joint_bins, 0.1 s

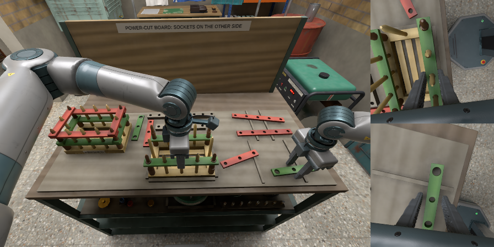R joints 97 76 -115 130 -104 79 -38, 431 -431 32, 1 -8 -100, -100 -8 0, 46. L joints 92 18 -93 127 89 -87 19, 427 -3 122, 0 0 -100, -100 0 0, 28. Torso joints 712. Base. Camera 149 -18 598, 68 0 -73, -2 -100 -1

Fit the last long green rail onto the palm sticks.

128 128 128 128 128 128 128 92 127 128 127 128 127 128 128 1 128 128 128 128
